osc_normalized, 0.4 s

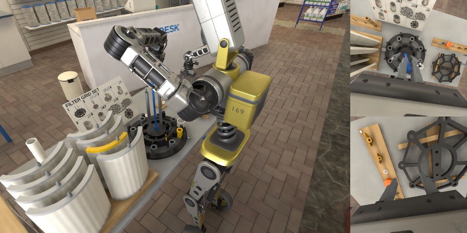R 486 -437 122, 0 0 -100, -100 -1 0, 60. L 421 23 408, 31 0 -95, 1 -100 0, 11. Base. Camera -227 696 887, 46 -62 -63, -81 -59 0

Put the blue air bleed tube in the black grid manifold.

[0.000, 0.000, 0.000, 0.000, 0.000, 0.000, -0.09, 0.004, 0.000, -0.225, 0.000, 0.000, 0.000, 0.99, 0.000, 0.000, 0.000]
